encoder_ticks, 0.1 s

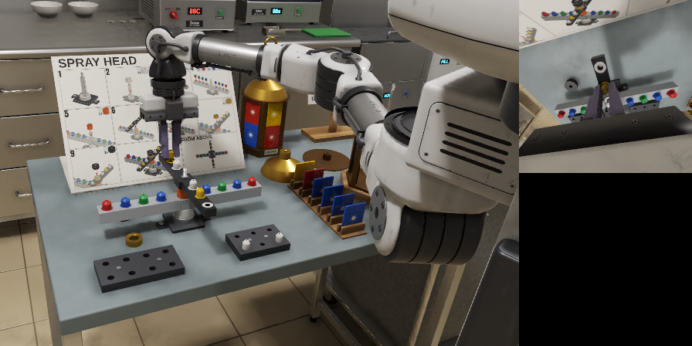R joints 46 97 -93 68 -76 96 44, 828 -123 121, -14 6 -99, -38 -93 -1, 13. Torso joints 640. Base. Camera 76 507 590, 56 -69 -46, -75 -66 9
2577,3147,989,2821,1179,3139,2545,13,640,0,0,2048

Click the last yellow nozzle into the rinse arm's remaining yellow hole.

2598,3149,990,2866,1161,3106,2565,0,639,0,0,2048
